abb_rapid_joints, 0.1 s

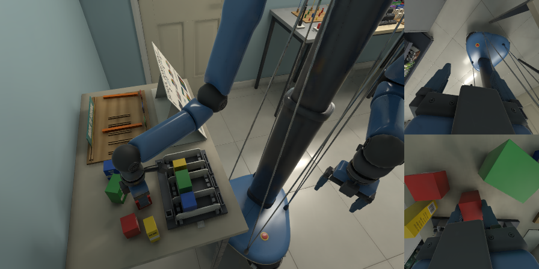R joints 6 12 79 0 -91 13, 510 -263 47, 1 0 -100, -33 -94 0, 43. L joints 6 -49 144 0 -96 -6, 150 223 153, 0 0 -100, 0 -100 0, 94. Torso joints 845. Base. Camera 645 98 762, -51 -41 -76, -65 76 3
T_ROB_R: MoveAbsJ [6.3,12.2,78.6,-0.1,-90.5,13.2], vmax, fine, tool0;
T_ROB_R: g_MoveTo 43.3;
T_ROB_L: MoveAbsJ [5.9,-48.9,144.4,0.0,-95.5,-6.1], vmax, fine, tool0;
T_ROB_L: g_MoveTo 94.0;
Set_torso [845.0];
Set_base [0.0,0.0,0.0];

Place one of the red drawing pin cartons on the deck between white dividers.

T_ROB_R: MoveAbsJ [6.6,11.4,81.7,0.5,-92.4,14.5], vmax, fine, tool0;
T_ROB_R: g_MoveTo 40.7;
T_ROB_L: MoveAbsJ [6.0,-49.0,144.5,0.0,-95.5,-6.1], vmax, fine, tool0;
Set_base [0.1,-0.1,0.0];
